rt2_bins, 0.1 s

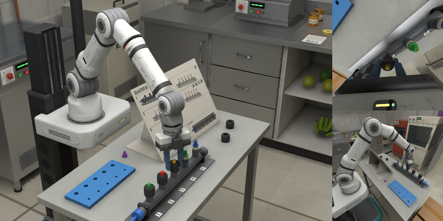R 626 -197 98, 10 -8 -99, 56 83 -1, 35. Camera 1303 -1326 987, -47 75 -46, 85 53 -1

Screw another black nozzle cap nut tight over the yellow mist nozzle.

0 128 128 128 128 128 128 141
